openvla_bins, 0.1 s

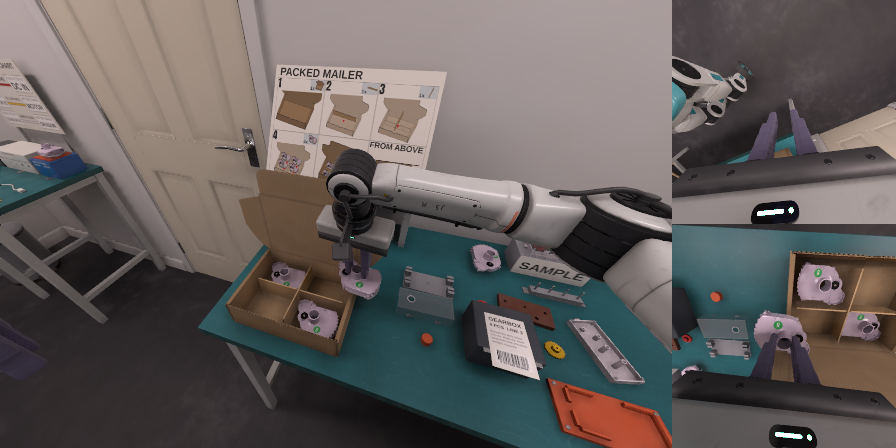R 47 100 531, 9 64 76, -92 -24 32, 25. L -398 170 305, 0 77 64, -81 -37 45, 25. Base. Head 0 39. Camera 562, 0 -77 -64

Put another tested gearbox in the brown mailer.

111 124 134 128 124 124 0 128 128 128 128 128 128 49 128 128 128 128 128
